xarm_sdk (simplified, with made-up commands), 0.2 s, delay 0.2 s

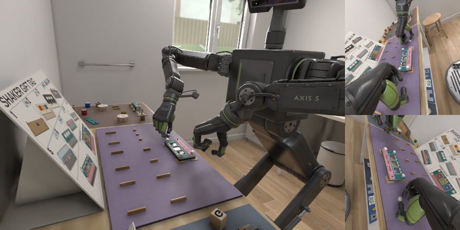R 386 -131 8, 1 -1 -100, 71 71 0, 9, tips 18 29 107, 18 62 108, 6 44 68, -10 42 60, -22 40 54. L 363 134 59, 0 0 -100, -48 87 0, 8, tips 18 -30 106, 18 -63 107, 6 -43 74, -10 -40 66, -22 -39 59. Base. Camera 683 568 345, -40 -86 -31, -91 40 5
right.set_servo_cartesian([385.5, -131.5, 7.8, -179.9, 0.6, 134.9])
right.set_gripper_position(76)
right.move_thumb(17.6, 29.1, 106.8)
right.move_index(18.3, 61.7, 107.8)
right.move_middle(6.3, 43.7, 67.9)
right.move_ring(-9.8, 41.7, 59.5)
right.move_little(-22.0, 40.5, 54.2)
left.set_servo_cartesian([362.9, 134.2, 59.0, 179.9, 0.2, -151.0])
left.set_gripper_position(73)
left.move_thumb(17.6, -29.7, 106.0)
left.move_index(18.0, -62.8, 107.5)
left.move_middle(6.2, -43.2, 73.7)
left.move_ring(-9.9, -40.0, 65.5)
left.move_little(-21.7, -39.1, 59.4)
base.move(0.0, 0.0, 0.0)

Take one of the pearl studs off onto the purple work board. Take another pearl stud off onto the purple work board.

right.set_servo_cartesian([385.5, -131.7, 10.4, -179.9, 0.6, 134.9])
right.set_gripper_position(81)
right.move_thumb(17.6, 29.7, 106.7)
right.move_index(17.8, 63.8, 107.9)
right.move_middle(6.3, 43.7, 73.0)
right.move_ring(-9.8, 42.8, 62.6)
right.move_little(-22.1, 40.6, 57.3)
left.set_servo_cartesian([363.0, 134.3, 58.9, 179.9, 0.2, -151.0])
left.set_gripper_position(80)
left.move_thumb(17.8, -29.6, 106.6)
left.move_index(17.9, -64.1, 108.1)
left.move_middle(5.9, -43.2, 74.3)
left.move_ring(-9.9, -40.2, 66.2)
left.move_little(-21.2, -38.8, 59.8)
base.move(0.0, -0.1, 0.0)
